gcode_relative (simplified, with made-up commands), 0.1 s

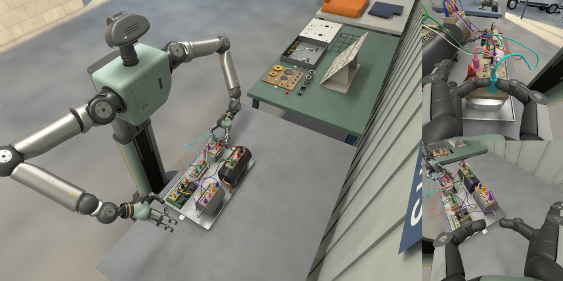R 433 -321 252, 44 74 -51, 87 -50 3, 21, tips 0 -20 129, 23 101 131, 0 18 130, -23 101 131. L 329 204 91, 0 -93 -37, -100 0 1, 6, tips 0 13 129, 23 -78 145, 0 -10 131, -23 -77 145. Base. Camera 905 -640 1247, -38 54 -75, 84 55 -4

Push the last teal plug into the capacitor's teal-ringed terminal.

T1 G91 G1 X0.0 Y0.0 Z0.0 A0.0 B0.0 C0.0 S20.7
T2 G91 G1 X0.0 Y0.0 Z0.0 A0.0 B0.0 C0.0 S0.0
